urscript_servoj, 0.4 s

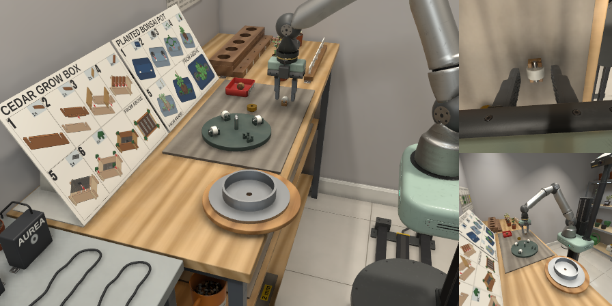R joints 45 28 39 104 -21 55 -88, 515 -130 38, 0 0 -100, -100 0 0, 40. Torso joints 418. Base. Camera 257 1136 636, 28 -80 -53, -95 -33 -2
servoj([0.7903, 0.4899, 0.6730, 1.8201, -0.3682, 0.9634, -1.5341])
rq_move(162)
set_torso([0.418])
set_base([0.000, 0.000, 0.0000])

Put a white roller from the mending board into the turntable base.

servoj([0.7831, 0.5046, 0.6632, 1.8350, -0.3822, 0.9329, -1.5270])
